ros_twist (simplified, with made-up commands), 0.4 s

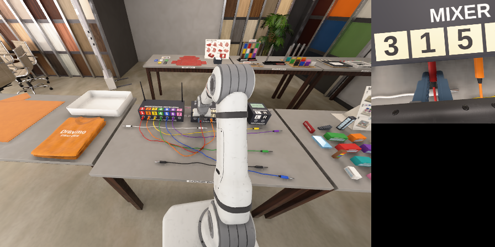R 661 -56 897, 32 -6 -95, -19 -98 0, 13. Base. Camera 7 139 1490, 73 -10 -68, -13 -99 0

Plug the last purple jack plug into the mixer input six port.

twist: {linear: {x: 0.000, y: 0.000, z: 0.000}, angular: {x: 0.00, y: 0.00, z: 0.00}}
gripper: {position: 0.024}
cmd_vel: {linear: {x: 0.000, y: 0.000}, angular: {z: 0.000}}
